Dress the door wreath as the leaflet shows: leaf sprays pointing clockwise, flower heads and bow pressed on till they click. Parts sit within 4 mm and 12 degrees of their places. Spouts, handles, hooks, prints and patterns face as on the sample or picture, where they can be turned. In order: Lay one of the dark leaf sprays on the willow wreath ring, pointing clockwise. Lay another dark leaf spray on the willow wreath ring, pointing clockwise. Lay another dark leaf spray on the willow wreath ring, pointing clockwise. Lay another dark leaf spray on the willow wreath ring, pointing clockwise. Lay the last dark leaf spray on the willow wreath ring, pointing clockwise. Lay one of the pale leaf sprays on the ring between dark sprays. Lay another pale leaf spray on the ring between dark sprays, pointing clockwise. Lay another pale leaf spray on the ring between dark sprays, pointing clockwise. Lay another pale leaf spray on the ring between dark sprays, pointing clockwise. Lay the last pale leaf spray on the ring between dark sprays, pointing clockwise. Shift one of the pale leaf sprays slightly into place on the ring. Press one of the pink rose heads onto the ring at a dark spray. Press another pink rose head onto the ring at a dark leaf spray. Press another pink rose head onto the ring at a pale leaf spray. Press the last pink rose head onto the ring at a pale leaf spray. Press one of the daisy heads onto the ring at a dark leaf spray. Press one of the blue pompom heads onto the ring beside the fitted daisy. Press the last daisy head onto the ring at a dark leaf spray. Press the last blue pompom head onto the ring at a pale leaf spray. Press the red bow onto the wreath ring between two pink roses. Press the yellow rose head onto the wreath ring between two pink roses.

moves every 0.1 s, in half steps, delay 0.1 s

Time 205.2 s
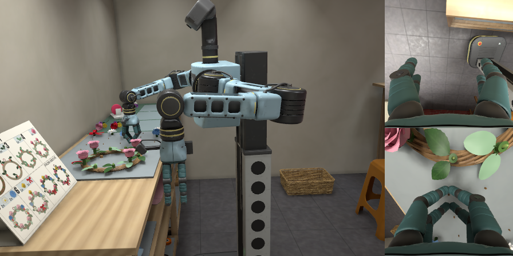C514 R419615647500600500402500522000t518494632i519506632m481508631r481495631e482545688 L486589441500600500495500600112t519566631i519434631m481434631r481566631e560540457

R501524499
R503514500500504500500t500503498r500505497
R507506498500512500500
R511502497500518500500
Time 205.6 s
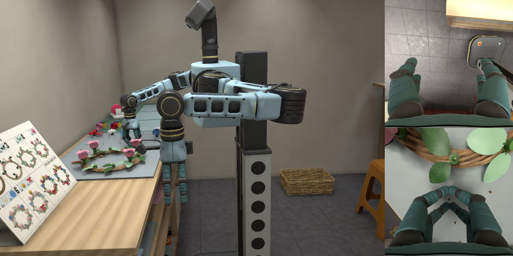C514 R419619647500600500403500523000t518494631i519506632m481508631r481495631e481546688 L486589441500600500495500600112t519566631i519434631m481434631r481566631e560540457

R514500496500520500500m500496498
R514500496500522500500r500505498
R514498494500522500500i500495498
R511498494500518500500t500503499m500496498
